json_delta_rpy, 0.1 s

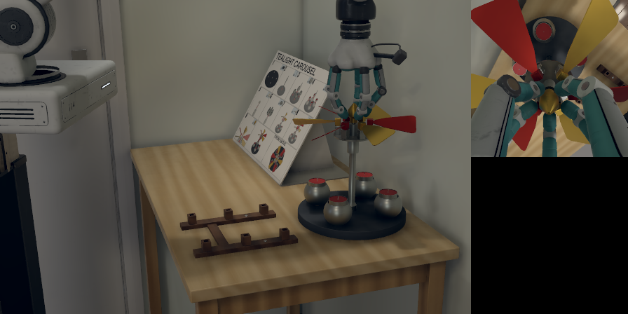R 679 177 1020, 0 0 -100, -100 -10 0, 31, tips 0 -23 146, 23 -7 146, 14 19 146, -14 19 146, -23 -8 146. Base. Camera 655 -1158 1357, -16 94 -31, 99 16 -3

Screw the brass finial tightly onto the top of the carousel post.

{"arm": {"position": {"x": -0.6, "y": -0.5, "z": -0.1}, "rotation": {"roll": -0.2, "pitch": 0.2, "yaw": -0.7}, "grip": 0.15}}
